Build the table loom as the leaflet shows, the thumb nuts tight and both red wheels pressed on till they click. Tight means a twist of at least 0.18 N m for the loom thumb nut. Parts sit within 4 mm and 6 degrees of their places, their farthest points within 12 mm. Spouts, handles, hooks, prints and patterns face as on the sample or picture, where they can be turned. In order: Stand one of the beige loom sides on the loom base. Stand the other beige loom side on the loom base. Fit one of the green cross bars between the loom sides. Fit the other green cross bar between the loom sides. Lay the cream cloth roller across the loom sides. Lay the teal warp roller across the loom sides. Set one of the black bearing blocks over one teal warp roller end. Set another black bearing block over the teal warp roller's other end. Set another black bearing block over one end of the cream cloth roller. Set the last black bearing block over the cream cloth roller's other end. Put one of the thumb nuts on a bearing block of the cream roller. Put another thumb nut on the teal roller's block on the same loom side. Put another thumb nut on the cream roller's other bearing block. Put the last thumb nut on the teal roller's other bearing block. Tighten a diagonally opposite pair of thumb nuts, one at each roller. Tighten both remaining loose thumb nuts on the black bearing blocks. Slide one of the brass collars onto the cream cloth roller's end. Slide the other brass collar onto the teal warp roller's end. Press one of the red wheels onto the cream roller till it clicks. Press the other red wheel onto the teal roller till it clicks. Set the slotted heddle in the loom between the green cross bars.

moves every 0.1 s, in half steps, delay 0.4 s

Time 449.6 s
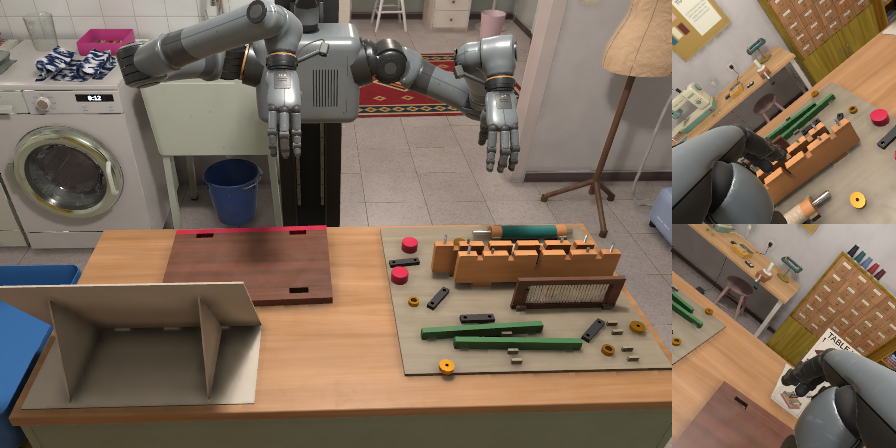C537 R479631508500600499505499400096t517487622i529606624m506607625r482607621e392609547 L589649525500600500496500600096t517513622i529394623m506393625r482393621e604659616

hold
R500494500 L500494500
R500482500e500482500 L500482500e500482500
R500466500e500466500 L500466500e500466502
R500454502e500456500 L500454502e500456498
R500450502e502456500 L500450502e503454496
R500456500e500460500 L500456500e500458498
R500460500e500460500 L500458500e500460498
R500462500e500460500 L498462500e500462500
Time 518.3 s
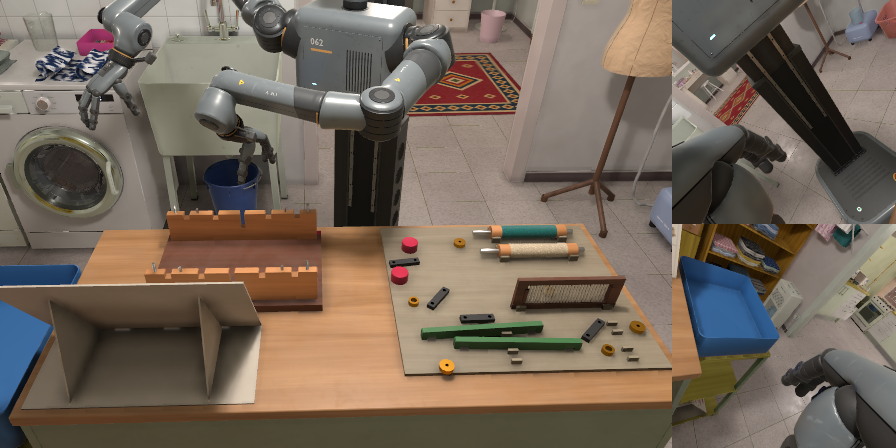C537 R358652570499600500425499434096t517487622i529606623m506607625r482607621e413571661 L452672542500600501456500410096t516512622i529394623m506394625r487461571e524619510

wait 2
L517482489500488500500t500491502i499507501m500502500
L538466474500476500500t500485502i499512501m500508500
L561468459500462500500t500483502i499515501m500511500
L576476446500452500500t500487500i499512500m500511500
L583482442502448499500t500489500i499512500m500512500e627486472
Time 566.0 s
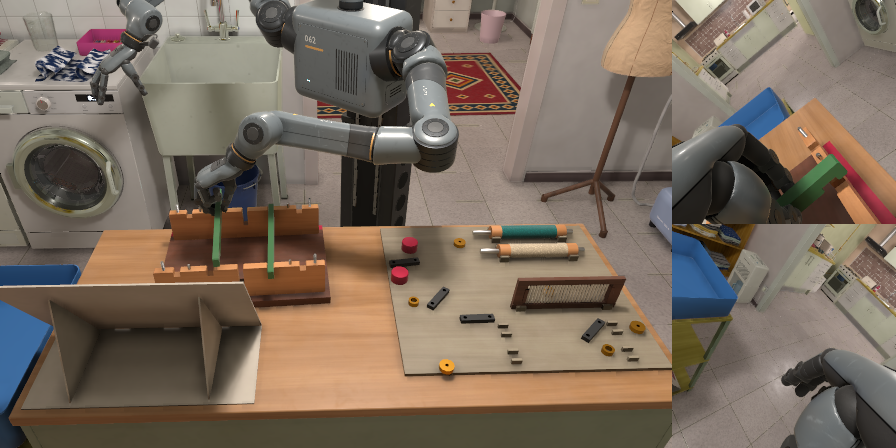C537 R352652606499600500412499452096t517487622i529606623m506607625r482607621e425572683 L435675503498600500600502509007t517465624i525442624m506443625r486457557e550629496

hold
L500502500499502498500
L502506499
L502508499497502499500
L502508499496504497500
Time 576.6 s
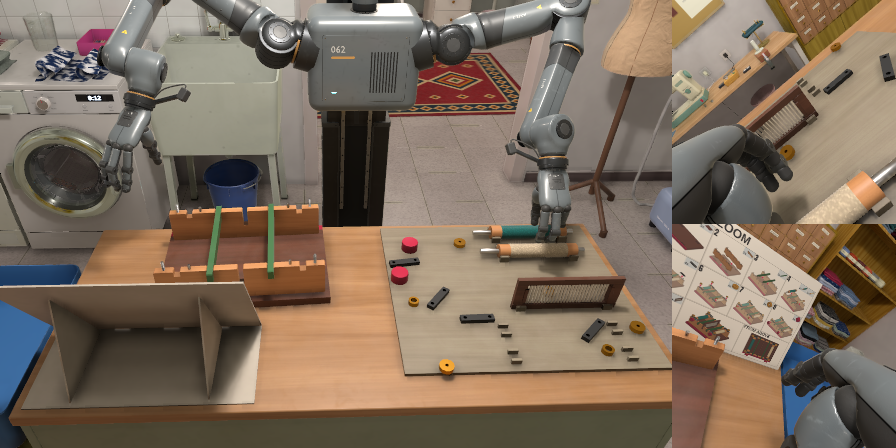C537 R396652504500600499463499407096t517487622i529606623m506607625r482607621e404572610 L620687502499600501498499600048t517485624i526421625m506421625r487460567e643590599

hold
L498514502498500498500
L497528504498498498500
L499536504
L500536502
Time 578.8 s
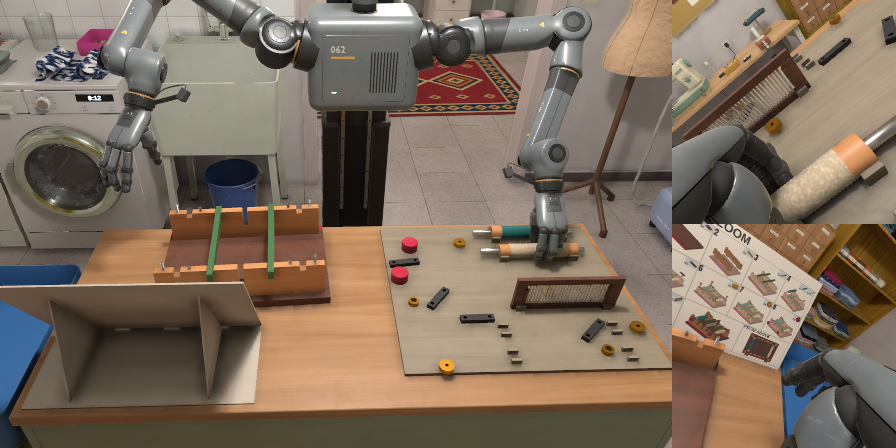C537 R396652504500600499462499407096t517487622i529606623m506607625r482607621e404572610 L622701504500600500496500600030t516476624i526430624m506430625r487460566e646602597

Lr500500497
hold
hold
Lr500499497
hold
L500496500
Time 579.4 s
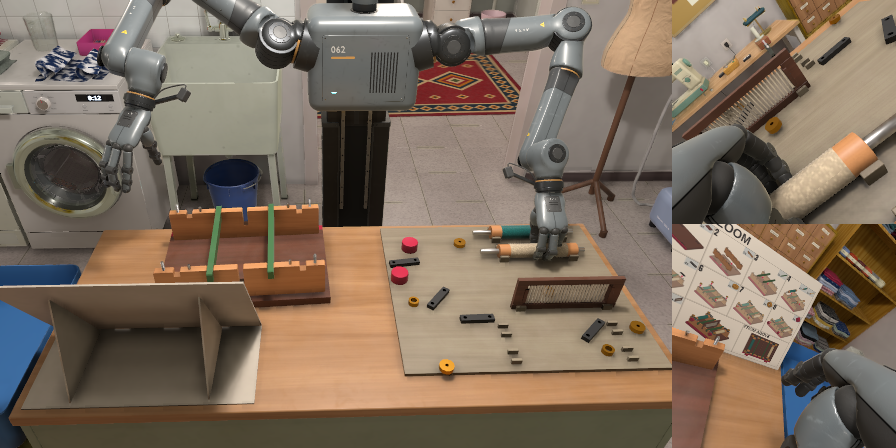C537 R396652504500600499462499407096t517487622i529606623m506607625r482607621e404572610 L622702504500600501496499600028t517475623i526431624m506431624r487460561e646602597

hold
Lr500499499
hold
hold
L498482500
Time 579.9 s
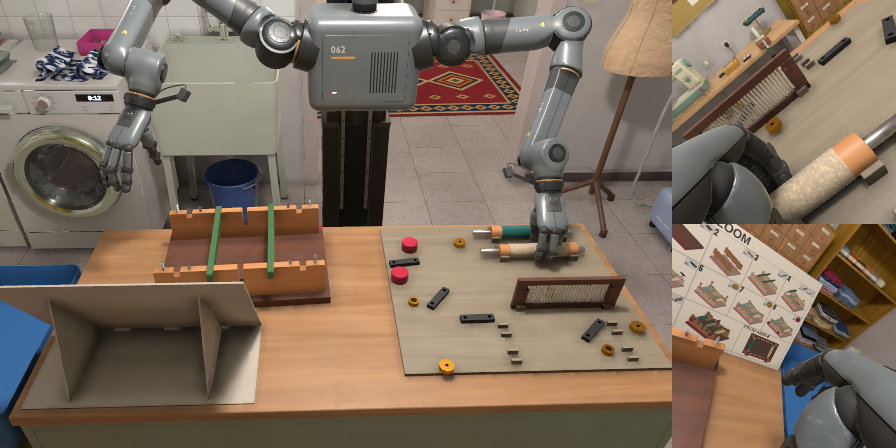C537 R396652504500600499462499407096t517487622i529606623m506607625r482607621e404572610 L622701504500600500496500600028t517475623i526431624m506431624r487459557e646602597

L498462500
L497448506
L492440513
L486438520
L484440523
L487452518
L492466511
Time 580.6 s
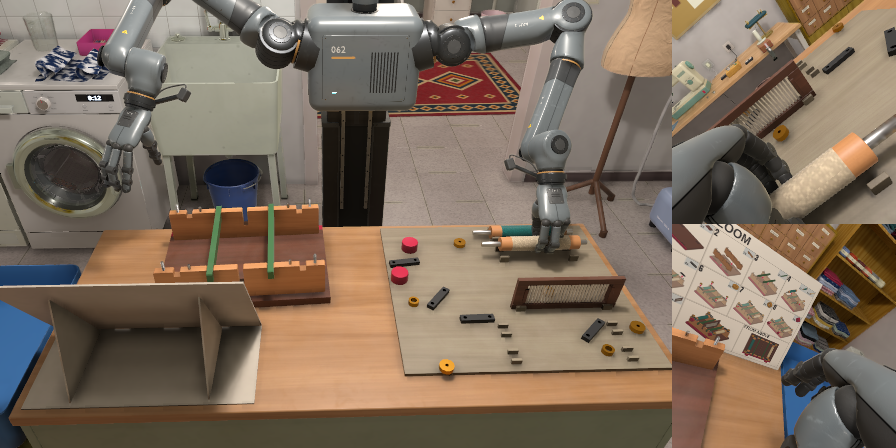C537 R396652504500600499462499407096t517487622i529606623m506607625r482607621e404572610 L622694504500600500496500600028t517475623i526431624m506431624r486458556e645595598

L497484504
hold
L502500500
hold
hold
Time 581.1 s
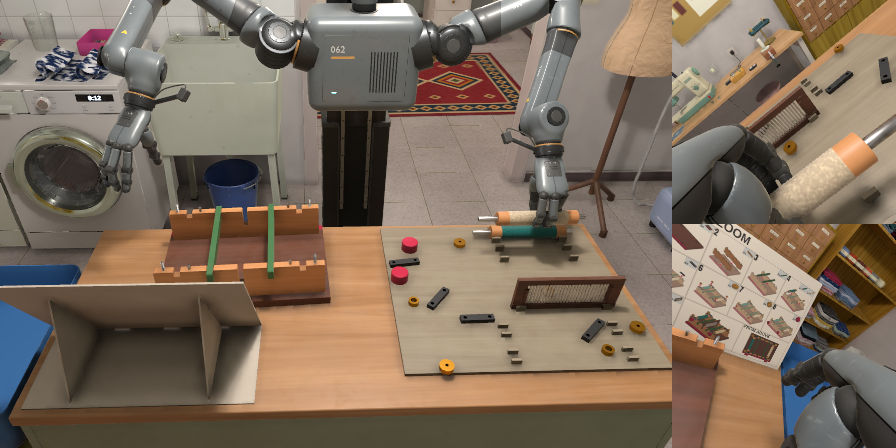C537 R396652504500600499462499407096t517487622i529606623m506607625r482607621e404572610 L618680508500600500495500600028t517475623i526431624m506431624r486458556e639579602

hold
hold
hold
L500500502
hold
hold
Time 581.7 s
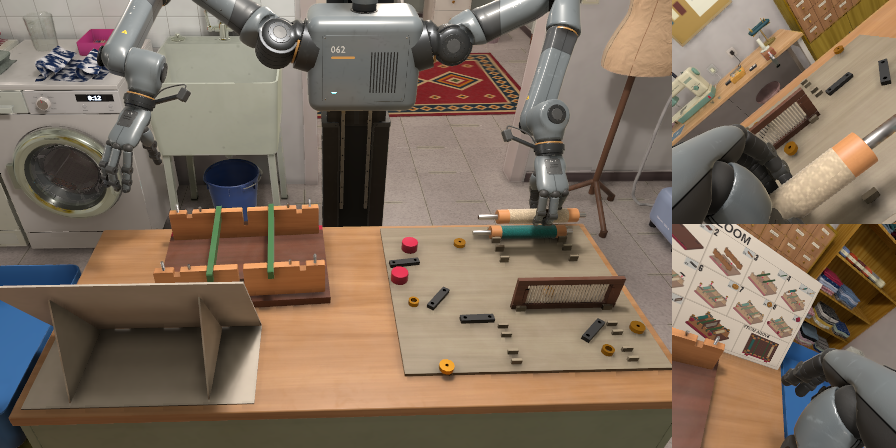C537 R396652504500600499462499407096t517487622i529606623m506607625r482607621e404572610 L618680508500600501495499600028t517475623i526431624m506431624r486458556e638579602

hold
B500500497
B500500488
B500500475
R498500502 L496498497 B500500462
R495502503 B500500451
B500500442
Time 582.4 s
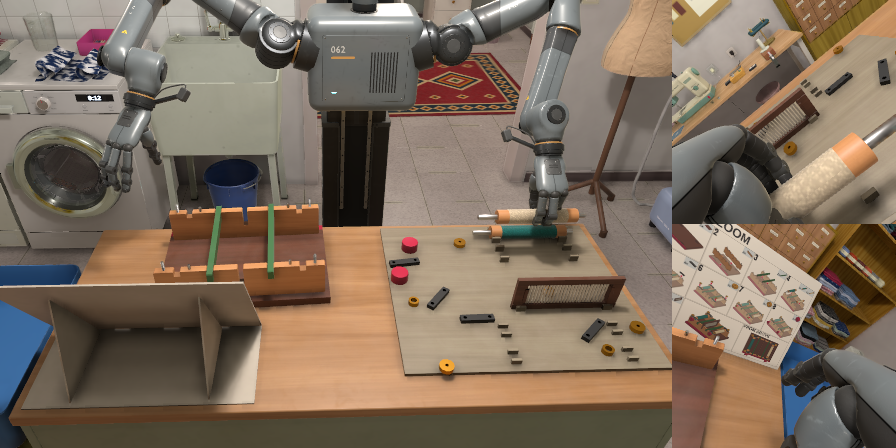C537 R396652504500600499462499407096t517487622i529606623m506607625r482607621e404572610 L618680508500600501496499600028t517475623i526431624m506431624r486458556e638579602

R498500502 B500500435
B500500430
R500498502 L498498500 B500500426
B500500424
R498500502 B500500424
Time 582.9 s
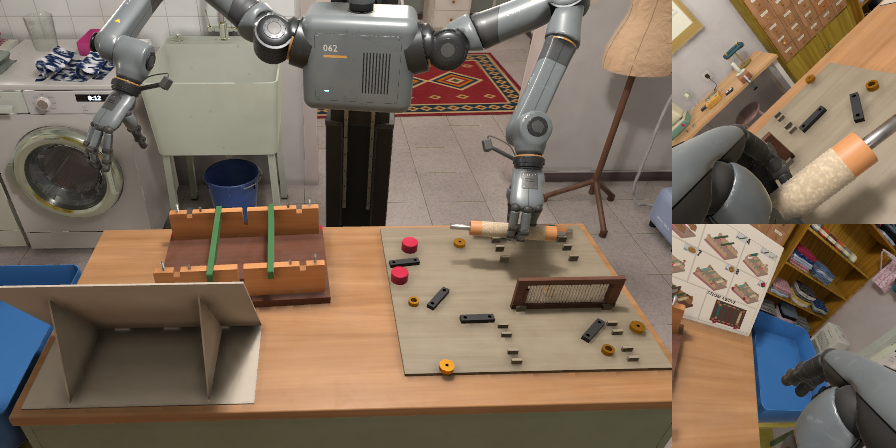C537 R378652527500600500447499415096t517487622i529606623m506607625r482607621e405572627 L597680492500600500513500599028t517475623i526431624m506431624r486458556e635579584

B500500427
B500500432
B500500439
R502498499 L503500501 B500500448
B500500458
